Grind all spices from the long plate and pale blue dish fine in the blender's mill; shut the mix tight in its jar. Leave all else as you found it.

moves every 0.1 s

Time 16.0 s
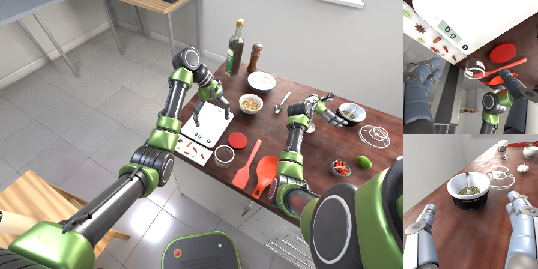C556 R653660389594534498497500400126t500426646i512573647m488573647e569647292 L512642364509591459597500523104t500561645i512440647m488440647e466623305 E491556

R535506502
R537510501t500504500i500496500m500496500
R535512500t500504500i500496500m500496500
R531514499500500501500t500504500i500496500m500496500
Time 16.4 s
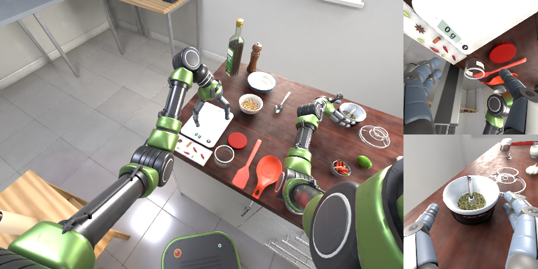C556 R666663390594534497497500400115t500433646i512565647m488565647e574644295 L512642364509591459597500523104t500561645i512440647m488440647e465623305 E491556

R525512498t500504500i500496500m500496500
R518510498t500504500i500496500m500496500
R511505498t500504500i500496500m500496500
Rt500504500i500496500m500496500
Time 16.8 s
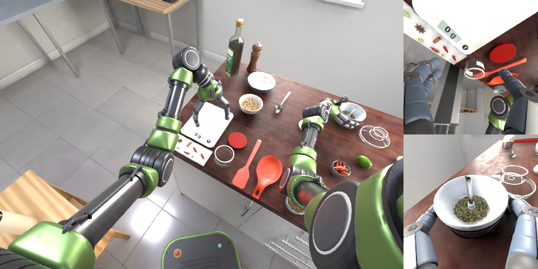C556 R672667390594535497497500400106t500438646i512561647m488561647e578642297 L511642364509591459597500523104t500561645i512440647m488440647e465623305 E491556

Rt500504500i500496500m500496500
Rt500504500i500496500m500496500
Rt500499500i500501500m500501500
Rt500510501i500493501m500493501
Rt500522501i500484501m500485501
Rt500530500i500477501m500478501
Rm500478501
Rt500529499i500476500m500476500
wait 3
R498484499
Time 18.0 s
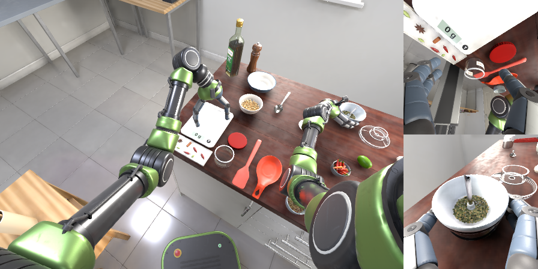C556 R672667390594535497497500400099t500442645i512558647m488558647e578642297 L511642364509591459597500523104t500561645i512440647m488440647e465623305 E491556

R495470500500499499500
R485461504500495499500
R471462509500491499500
R456468514500486500500
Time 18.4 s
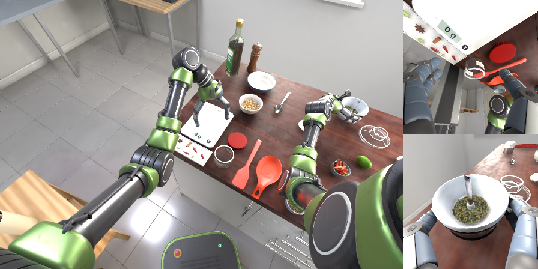C556 R670659391594535500500500400099t500442645i512558647m488558647e576643296 L511642364509591459597500523104t500561645i512440647m488440647e465623305 E491556

R446472519501483500500
R440475521500481500500
R437476522500480500500
R437476523500479500500
